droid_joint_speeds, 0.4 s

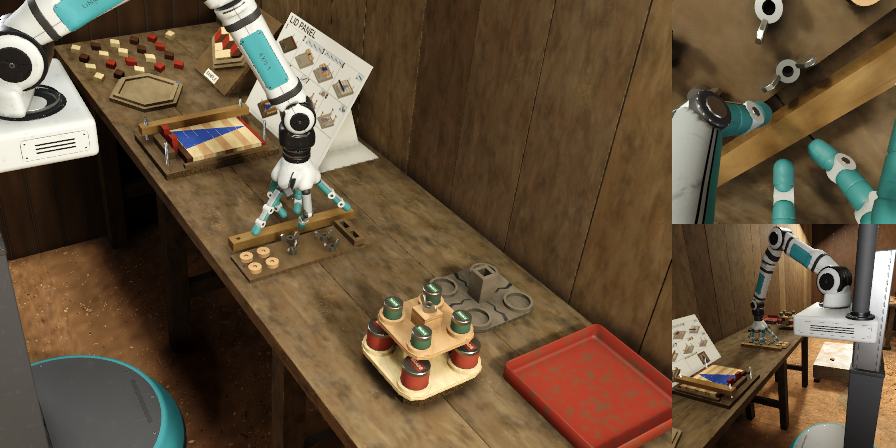R joints 18 50 101 0 28 -110, 559 -165 846, 0 0 -100, -3 100 0, 41, tips 0 -29 147, 113 -36 129, 17 23 147, -17 23 146, -111 -36 130. Torso joints 772. Base. Camera -96 -1494 1827, 41 72 -56, 88 -47 5

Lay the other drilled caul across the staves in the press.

[-0.04, 0.16, -0.13, 0.00, -0.03, 0.04, 0.74, 0.000, 0.000, 0.000, 0.000, 0.000, 0.000, 0.000, 0.000, 0.000, 0.000, 0.000, 0.000, 0.000, 0.000, 0.000, 0.000, 0.000, 0.000, 0.000]
